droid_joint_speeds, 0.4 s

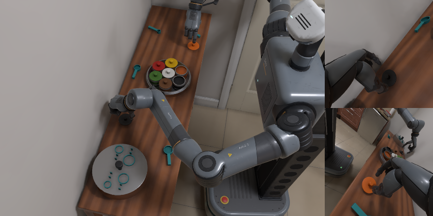R joints -41 79 38 113 120 -79 -74, 355 -454 63, 1 -1 -100, 26 97 -1, 17, tips 17 23 123, 26 70 125, 6 44 75, -13 40 67. L joints 70 40 -72 91 55 -56 41, 663 -10 61, 0 2 -100, -86 52 0, 43, tips 17 -5 123, 27 -86 125, 6 -43 75, -13 -40 67. Torso joints 646. Base. Camera 492 737 1209, 1 -56 -83, -100 -1 0

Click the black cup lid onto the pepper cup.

[0.00, 0.00, 0.00, 0.00, 0.00, 0.00, 0.00, 0.82, 0.000, 0.000, 0.000, 0.000, 0.000, 0.000, 0.000, 0.000, 0.000, 0.000, 0.000, 0.000, -0.11, -0.05, -0.05, -0.05, -0.14, 0.08, 0.05, 0.75, 0.000, -0.032, 0.000, -0.002, 0.039, 0.000, 0.000, 0.000, 0.000, 0.000, 0.000, 0.000, 0.000, 0.000, 0.000, 0.000]
